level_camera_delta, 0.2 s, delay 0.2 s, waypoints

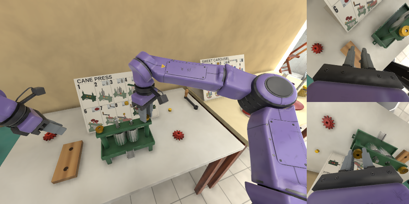R -30 347 361, 0 100 0, -59 0 -81, 27. L -360 357 301, 26 89 38, 83 -1 -56, 22. Base. Camera 539, 0 60 80, 100 0 0

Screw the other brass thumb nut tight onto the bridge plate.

R500500500500500501473 L500500500 B500500501
